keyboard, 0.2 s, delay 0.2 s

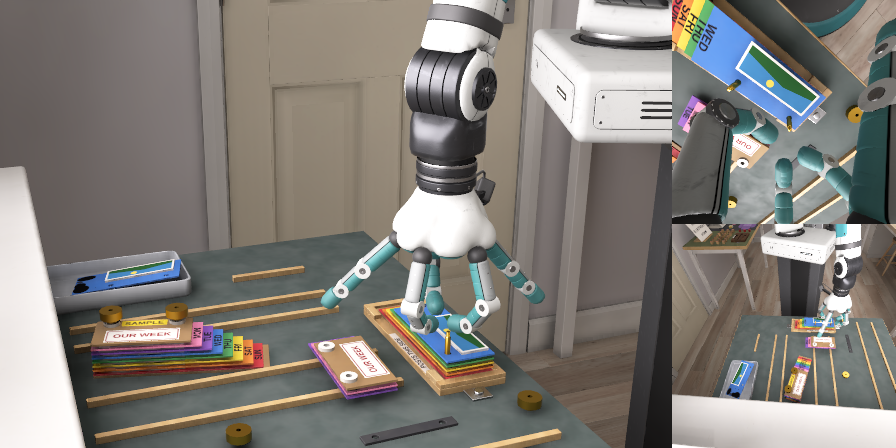R 108 432 891, 0 100 0, 7 0 -100, 28, tips 0 -23 132, 111 -36 131, 13 18 132, -13 17 132, -112 -36 130. Base. Camera 1264, 0 34 94, 100 0 0

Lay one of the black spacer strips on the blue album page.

> a4 f1 s12 e22 x6 thumb 0 2 -1 index -2 1 2 middle -1 -2 1 ring 1 -1 0 little 2 1 1
